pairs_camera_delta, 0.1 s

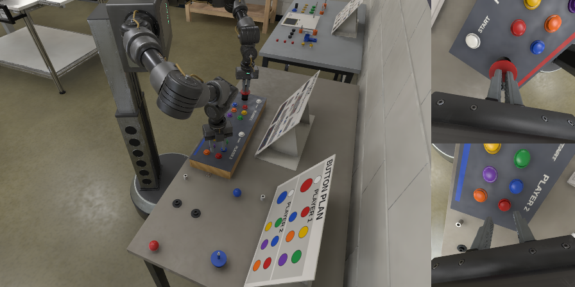R 9 18 1103, 1 71 70, 97 -17 15, 38. L 158 -288 1409, 1 71 71, -100 5 -4, 8. Base. Camera 907, -1 -71 -70

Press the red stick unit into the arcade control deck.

R: position x=+0 y=+0 z=+0 | L: position x=-1 y=+1 z=+0 grip=-8 | base forward=+0 left=+0 turn_left=+0.0
